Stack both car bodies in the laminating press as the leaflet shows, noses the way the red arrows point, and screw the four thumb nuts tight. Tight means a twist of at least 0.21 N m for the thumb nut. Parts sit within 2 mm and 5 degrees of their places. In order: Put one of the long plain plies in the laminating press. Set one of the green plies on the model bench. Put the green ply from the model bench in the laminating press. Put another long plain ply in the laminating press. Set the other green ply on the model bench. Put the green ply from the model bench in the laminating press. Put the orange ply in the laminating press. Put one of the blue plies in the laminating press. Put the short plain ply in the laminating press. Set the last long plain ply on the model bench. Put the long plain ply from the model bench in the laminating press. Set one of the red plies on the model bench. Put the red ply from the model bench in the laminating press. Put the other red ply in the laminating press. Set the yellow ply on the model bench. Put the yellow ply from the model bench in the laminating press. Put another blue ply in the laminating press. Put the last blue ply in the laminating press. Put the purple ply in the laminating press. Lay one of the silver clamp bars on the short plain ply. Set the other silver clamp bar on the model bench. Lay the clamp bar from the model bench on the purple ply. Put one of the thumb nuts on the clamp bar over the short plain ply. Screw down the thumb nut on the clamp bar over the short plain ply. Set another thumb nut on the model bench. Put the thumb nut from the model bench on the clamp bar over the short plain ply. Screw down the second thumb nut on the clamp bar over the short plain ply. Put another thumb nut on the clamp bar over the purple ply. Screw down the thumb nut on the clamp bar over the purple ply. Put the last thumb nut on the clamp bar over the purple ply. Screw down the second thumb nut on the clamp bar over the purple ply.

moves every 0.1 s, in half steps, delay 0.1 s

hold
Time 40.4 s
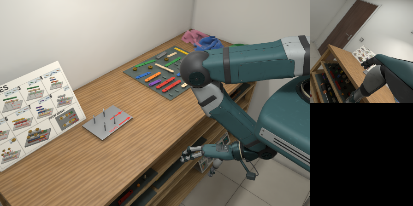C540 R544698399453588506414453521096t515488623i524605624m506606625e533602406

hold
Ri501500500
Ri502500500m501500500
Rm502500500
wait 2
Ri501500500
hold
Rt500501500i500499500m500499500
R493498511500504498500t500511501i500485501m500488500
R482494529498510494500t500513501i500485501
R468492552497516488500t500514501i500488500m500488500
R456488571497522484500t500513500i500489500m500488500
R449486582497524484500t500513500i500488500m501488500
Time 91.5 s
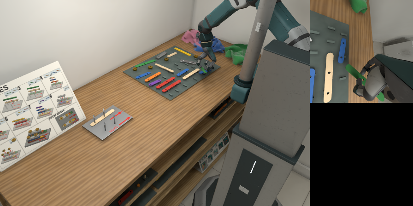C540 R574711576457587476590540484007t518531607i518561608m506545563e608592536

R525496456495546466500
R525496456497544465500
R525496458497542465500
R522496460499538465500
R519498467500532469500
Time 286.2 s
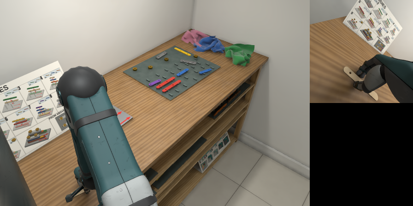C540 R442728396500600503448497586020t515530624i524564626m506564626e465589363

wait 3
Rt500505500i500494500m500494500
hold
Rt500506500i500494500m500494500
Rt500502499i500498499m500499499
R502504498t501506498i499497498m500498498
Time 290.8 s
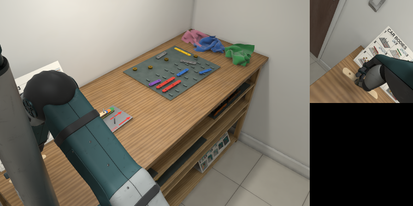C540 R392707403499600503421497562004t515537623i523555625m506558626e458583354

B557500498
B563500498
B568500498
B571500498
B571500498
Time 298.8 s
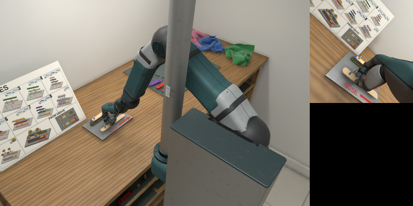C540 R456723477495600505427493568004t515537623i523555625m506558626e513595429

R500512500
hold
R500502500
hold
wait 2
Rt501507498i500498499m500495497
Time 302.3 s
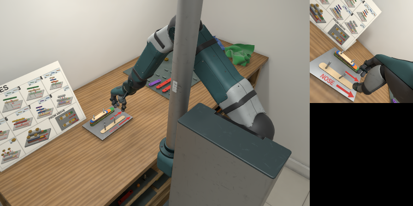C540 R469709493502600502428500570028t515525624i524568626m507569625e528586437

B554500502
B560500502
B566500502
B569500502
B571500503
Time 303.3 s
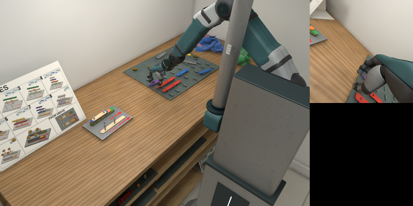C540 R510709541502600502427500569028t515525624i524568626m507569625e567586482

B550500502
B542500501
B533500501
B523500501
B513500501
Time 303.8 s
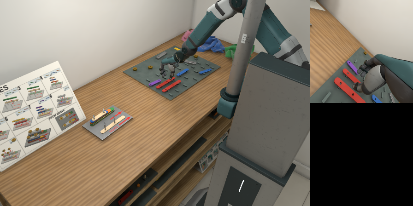C540 R524709558502600502427500568028t515525624i524568626m507569625e583586501

hold
hold
hold
hold
hold
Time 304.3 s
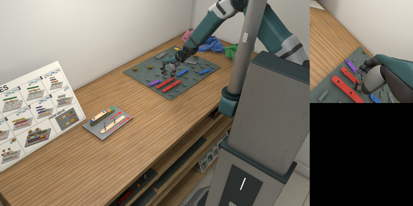C540 R525709559502600502427500568028t515525624i524568626m507569625e585586503

hold
hold
R507522495
R515546489500502502500
R517560487
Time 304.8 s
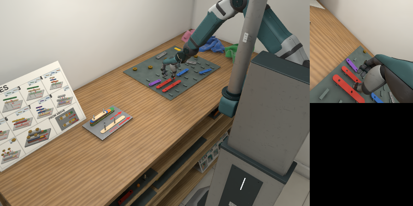C540 R526712558502600502427500568028t515525624i524568626m507569625e585587504

R514560491498502500500
R509552496498502500500
R502540498
R500522498
R500508498
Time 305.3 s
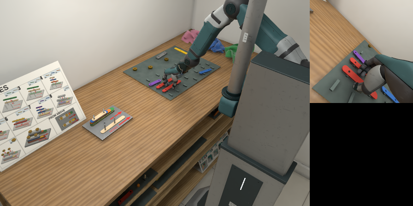C540 R528725556502600501428501570028t515525624i524568626m507569625e581595508

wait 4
R500498500
hold
hold
hold
Rt500505500i500494500m500495500
hold
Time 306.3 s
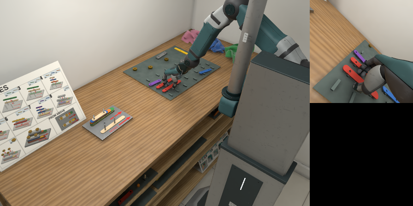C540 R528726556501600501428500569026t515526624i524567626m507567625e581596508

Rt500505500i500494500m500495500
Rt500504500i500494500m500495500
Rt500499500i500499500m500495500
Rt500502499i500498499m500499499
Rt501510497i499495498m500497498
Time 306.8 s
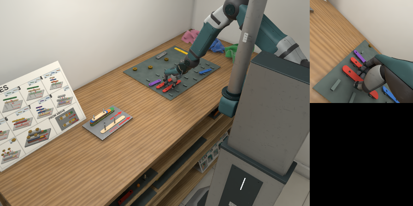C540 R528726556501600501428500569018t515528625i524561626m507561626e581596508

Rt502519494i498492497m499494497
Rt502522492i498490496m499491496
Rt502521493
Rt502520494i498489497
hold
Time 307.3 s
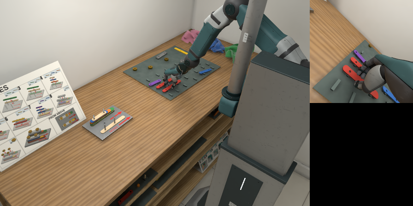C540 R528726556501600501428500569014t515532624i524561625m506561625e581596508

hold
hold
R500490500
R500478500
R500462500
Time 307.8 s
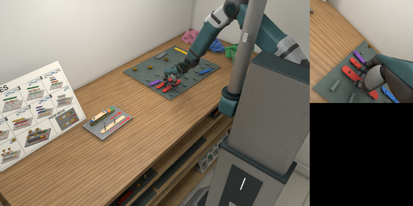C540 R528724556501600501428500569007t515536623i523558625m506559624e581595508

R496446497t503517494i499491497m500492498
R484438487498496498500
R470440476498492498500t504518493
R463454472499490496500t504519493m499492497
R464472474499490496500
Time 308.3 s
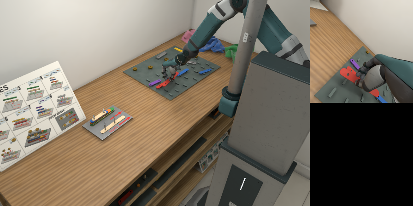C540 R524710553502600500425501567006t514536624i523556625m507558624e584586502

R477486483498494498500
hold
hold
hold
hold
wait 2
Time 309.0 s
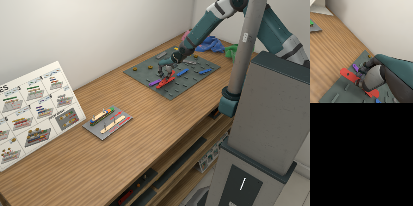C540 R520708550504600500423503564006t514535624i523556625m506558624e583584499

hold
R524502495500502500500t505519493
R549502488500504502500
R575500480502508502500
R593500476502510502500
R603504474500512502500
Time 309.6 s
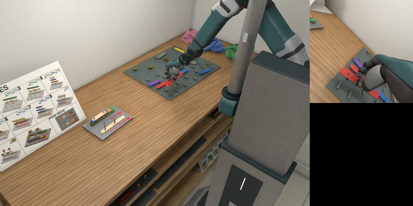C540 R534708546502600500426502568006t515535624i523556625m506557624e589579499

R609504473500512500500
R608504473500512500500
R601504473502514500500
R586502481500512500500
R566502487500510500500
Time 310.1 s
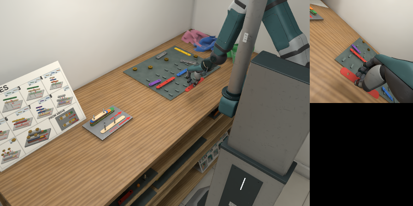C540 R560709539501600501435500576006t515535624i523556625m506557624e598572498

R536502493
hold
Rt505520492i499493498
hold
hold
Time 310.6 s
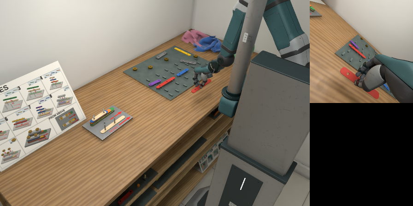C540 R564709538501600501437500577007t515535624i524556625m506557624e600572498

hold
hold
R502498502500500500500
hold
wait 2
B498500500
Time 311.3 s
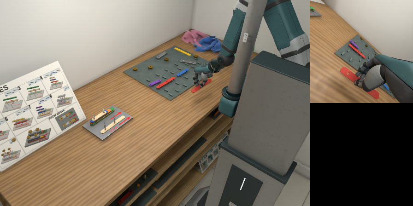C540 R564709538501600501437500577007t515535624i524556625m506557624e600572498

B491500500
B481500499
B470500498
B460500498
B451500498
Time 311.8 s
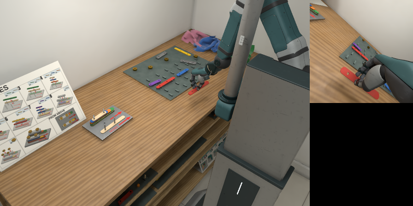C540 R559709531501600501437500578007t515535624i524556625m506557624e595572493

B444500497
B439500496
B434500496
B431500496
B429500496
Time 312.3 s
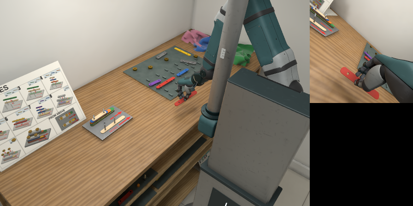C540 R539709508501600501438500578007t515535624i524556625m506557624e576572471

B429500496
B431500497
B435500497
B441500497
B447500497
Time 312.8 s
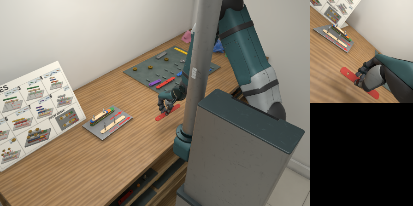C540 R517709482502600501439500579007t515535624i524556625m506557624e553572444

B455500498
B464500498
Rt504521491m500493497 B474500499
B485500499
hold
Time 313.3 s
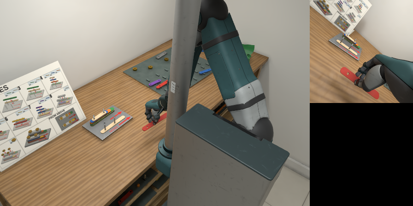C540 R504709467502600501439500579006t515535624i524557625m507557624e539572428

hold
hold
hold
R494520499 B500500500
R492542501500498500500
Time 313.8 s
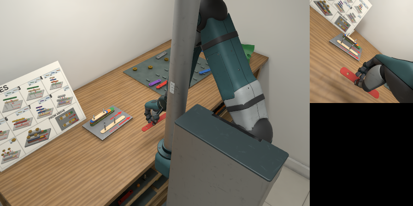C540 R504709467501600501439500579006t515536624i524557625m507558624e538572427

R488558502500496500500
R484562499
R488554498
R494542499500498500500
R500534500
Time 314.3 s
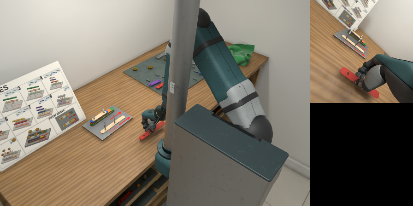C540 R501724467502600501438500578006t515536624i524557625m507558624e531583435

R500526500
R500514500
hold
hold
Rt503516495i499494498m499494498
